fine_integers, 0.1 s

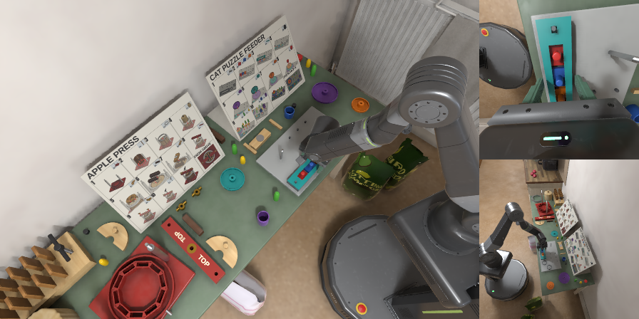R 450 253 52, 0 0 -100, 92 39 0, 62. Base. Camera 90 665 1068, 43 -16 -89, -40 -91 -3
44952,25264,5154,17384,26156,-65,6194,0,0,0

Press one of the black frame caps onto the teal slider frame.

45539,25032,7678,17499,26082,-85,6194,-1,-1,0
